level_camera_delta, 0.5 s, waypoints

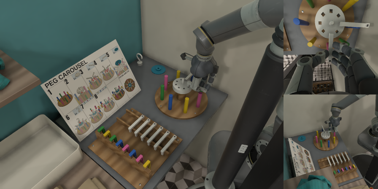R 236 709 745, 7 99 10, 64 -12 76, 6, tips 0 -16 175, 30 13 178, 0 13 177, -30 13 178. Base. Camera 847, -3 71 70, 100 4 0

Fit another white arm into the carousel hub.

R500513499500500500494t500530484i500481491m500485493r500482493 B500500500
